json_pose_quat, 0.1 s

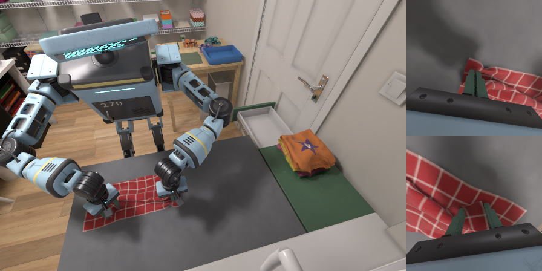R 535 -83 777, 1 1 -100, 69 -72 0, 44. L 548 177 797, -1 0 -100, 4 -100 0, 2. Base. Camera 917 217 1553, -67 15 -73, 22 98 0
{"right": {"position": [0.535, -0.083, 0.777], "rotation": [0.004, -0.927, -0.374, -0.004], "gripper": 0.044}, "left": {"position": [0.548, 0.177, 0.797], "rotation": [0.001, 1.000, 0.022, -0.004], "gripper": 0.002}, "base": [0.000, 0.000, 0.000]}

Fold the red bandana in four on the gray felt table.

{"right": {"position": [0.535, -0.083, 0.774]}}
